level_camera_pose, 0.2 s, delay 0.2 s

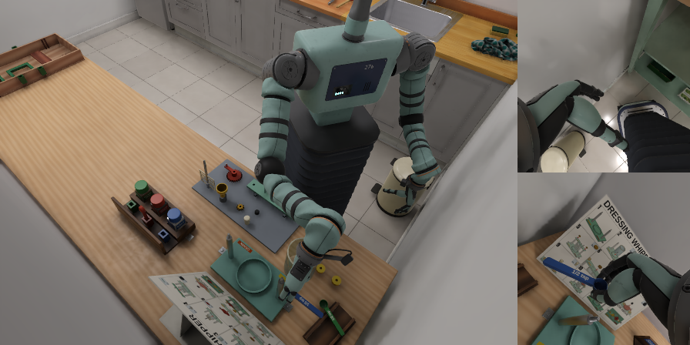R 101 805 262, -7 100 -2, -63 -6 -77, 17, tips 13 24 104, 18 54 105, 4 53 105. L 538 1018 682, -55 77 34, -53 -63 57, 81, tips 13 10 103, 18 -89 104, 3 -90 105. Base. Camera 1896, 2 78 63, 100 -2 0
R525701316493600498437494423017t500500500i500500500m500500500 L634755421445577534447437557081t500500500i500500500m500500500 B500500500

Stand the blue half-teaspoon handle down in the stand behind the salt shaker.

R507687326474597503457491410002t501511497i499494498m500497499 L634754421
